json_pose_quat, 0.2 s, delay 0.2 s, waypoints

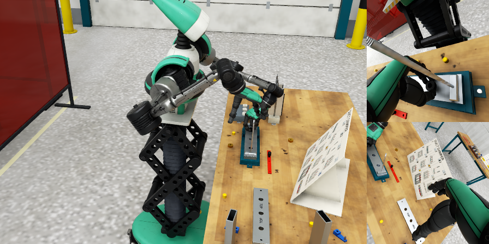R 313 -429 382, -2 -1 -100, 82 57 -2, 96, tips 15 -12 123, 21 106 124, 4 106 125, -13 107 122, -28 104 102. L 349 74 58, 0 -1 -100, 86 50 -1, 18, tips 15 -29 124, 24 -62 126, 6 -63 125, -10 -43 56, -22 -42 51. Base. Camera 310 -1621 1012, -16 86 -49, 98 18 0
{"right": {"position": [0.313, -0.429, 0.382], "rotation": [0.007, -0.461, -0.887, 0.006], "gripper": 0.096, "thumb": [0.015, -0.012, 0.123], "index": [0.021, 0.106, 0.124], "middle": [0.004, 0.106, 0.125], "ring": [-0.013, 0.107, 0.122], "little": [-0.028, 0.104, 0.102]}, "left": {"position": [0.349, 0.074, 0.058], "rotation": [0.003, 0.498, 0.867, -0.005], "gripper": 0.018, "thumb": [0.015, -0.029, 0.124], "index": [0.024, -0.062, 0.126], "middle": [0.006, -0.063, 0.125], "ring": [-0.010, -0.043, 0.056], "little": [-0.022, -0.042, 0.051]}, "base": [0.000, 0.000, 0.000]}

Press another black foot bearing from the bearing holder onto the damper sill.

{"right": {"position": [0.313, -0.430, 0.382], "rotation": [0.000, -0.464, -0.886, 0.009]}, "left": {"position": [0.349, 0.074, 0.056], "gripper": 0.004, "thumb": [0.016, -0.041, 0.121], "index": [0.023, -0.055, 0.124], "middle": [0.006, -0.058, 0.123], "ring": [-0.010, -0.043, 0.055], "little": [-0.021, -0.041, 0.052]}}
